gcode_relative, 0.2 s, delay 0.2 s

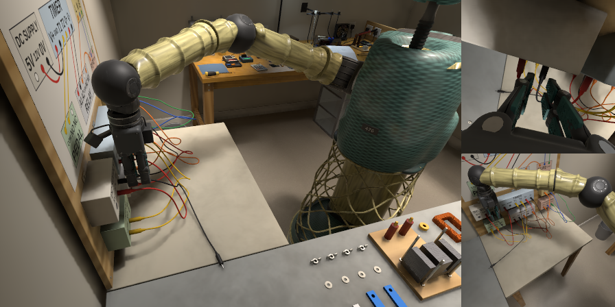R 988 -249 234, 0 -1 -100, -45 -89 1, 25. Base. Camera 1171 255 676, -56 -57 -61, -73 69 3

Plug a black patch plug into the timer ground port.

G91 G1 X-38.5 Y30.6 Z-0.4 A-0.1 B0.0 C12.7 S25.1
